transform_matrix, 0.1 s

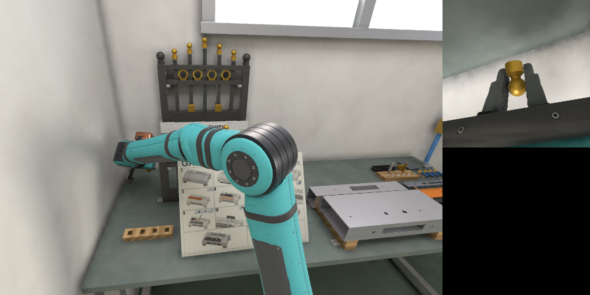R 852 180 74, 62 -39 -68, 55 84 1, 21. Base. Camera -70 323 615, 78 -44 -44, -47 -88 3
matrix: -0.563 0.546 0.620 0.852 0.377 0.838 -0.394 0.180 -0.735 0.012 -0.678 0.074; gripper: 0.021
base: 0.000 0.000 0.000

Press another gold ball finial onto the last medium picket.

matrix: -0.518 0.475 0.711 0.836 0.319 0.879 -0.355 0.205 -0.793 0.043 -0.607 0.147; gripper: 0.000
